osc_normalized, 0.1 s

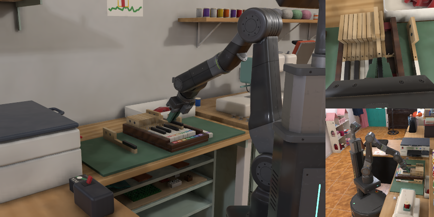R 487 311 86, 45 39 -80, 66 -75 0, 11. Base. Camera -905 351 469, 97 0 -24, 0 -100 0

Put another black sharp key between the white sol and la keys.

[0.002, 0.000, -0.015, 0.000, 0.000, 0.000, 1.00, 0.000, 0.000, 0.000]
